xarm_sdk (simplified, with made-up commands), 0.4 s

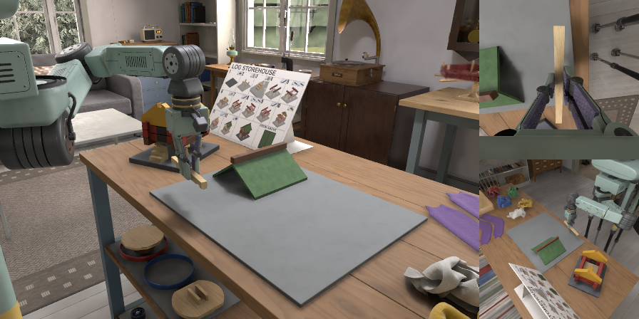R 522 -43 911, 0 -1 -100, -99 15 0, 13. Base. Camera 112 -749 1253, 58 73 -37, 78 -62 0
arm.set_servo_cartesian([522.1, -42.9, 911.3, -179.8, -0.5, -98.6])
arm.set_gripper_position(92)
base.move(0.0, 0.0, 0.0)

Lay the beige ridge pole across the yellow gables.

arm.set_servo_cartesian([558.1, 40.7, 954.8, -180.2, 0.4, -111.7])
arm.set_gripper_position(0)
